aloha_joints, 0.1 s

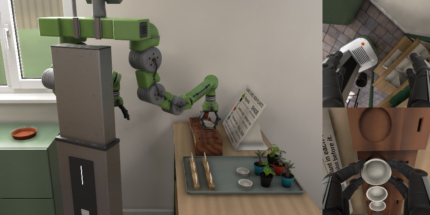R joints 21 11 35 62 128 137 -8, 531 -370 100, 0 0 -100, -42 91 -1, 40, tips 19 -28 146, 18 28 146, -18 28 146, -18 -28 146. L joints -10 -48 68 92 122 145 -77, 340 150 117, 0 0 -100, 87 -49 0, 126, tips 18 74 147, 18 -74 147, -18 -74 147, -18 74 147. Torso joints 763. Base. Camera -1218 -906 797, 86 41 -31, 43 -90 -1
[-0.180, -0.843, 1.186, 1.603, 2.135, 2.531, -1.338, 1.00, 0.018, 0.074, 0.147, 0.018, -0.074, 0.147, -0.018, -0.074, 0.147, -0.018, 0.074, 0.147, 0.364, 0.198, 0.603, 1.082, 2.230, 2.399, -0.141, 0.31, 0.019, -0.028, 0.146, 0.018, 0.028, 0.146, -0.018, 0.028, 0.146, -0.018, -0.028, 0.146, 0.763, 0.000, 0.000, 0.000]

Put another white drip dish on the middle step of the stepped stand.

[-0.180, -0.843, 1.186, 1.603, 2.135, 2.530, -1.338, 1.00, 0.018, 0.074, 0.147, 0.018, -0.074, 0.147, -0.018, -0.074, 0.147, -0.018, 0.074, 0.147, 0.364, 0.206, 0.559, 1.087, 2.270, 2.341, -0.101, 0.20, 0.019, -0.017, 0.143, 0.018, 0.012, 0.142, -0.018, 0.011, 0.142, -0.018, -0.013, 0.142, 0.763, 0.000, 0.000, 0.000]
